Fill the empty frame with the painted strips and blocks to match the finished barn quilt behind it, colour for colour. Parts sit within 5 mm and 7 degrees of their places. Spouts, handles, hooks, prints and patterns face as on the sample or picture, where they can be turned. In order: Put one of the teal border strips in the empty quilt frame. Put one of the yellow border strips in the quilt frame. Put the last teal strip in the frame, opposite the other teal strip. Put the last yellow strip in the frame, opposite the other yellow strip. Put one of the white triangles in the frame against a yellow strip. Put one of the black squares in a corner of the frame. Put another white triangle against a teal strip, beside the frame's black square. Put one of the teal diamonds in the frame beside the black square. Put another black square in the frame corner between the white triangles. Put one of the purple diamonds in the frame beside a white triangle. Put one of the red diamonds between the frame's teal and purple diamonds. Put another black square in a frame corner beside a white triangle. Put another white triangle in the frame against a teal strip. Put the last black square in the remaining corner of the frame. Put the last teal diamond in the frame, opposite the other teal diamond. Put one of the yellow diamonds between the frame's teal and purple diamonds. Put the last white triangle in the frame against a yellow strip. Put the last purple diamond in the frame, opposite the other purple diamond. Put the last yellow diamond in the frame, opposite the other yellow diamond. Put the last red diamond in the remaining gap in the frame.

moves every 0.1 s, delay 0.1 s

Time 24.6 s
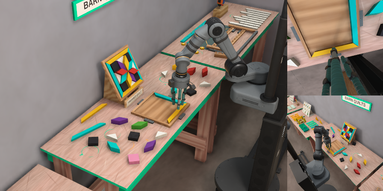C534 R550822716497600502502498600042e591705721

B500511500
R499500499 B500520500
B500528500
B500536500
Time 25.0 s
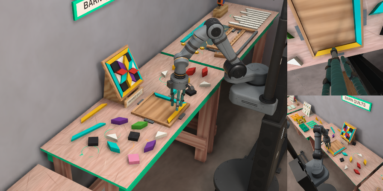C534 R547822711497600502502498600042e589705717

B500543500
B500549500
B499555500
B499560499
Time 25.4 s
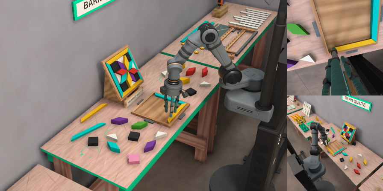C534 R537822694497600502502498600042e579705702

B500564499
B500567500
B500569500
B500571500
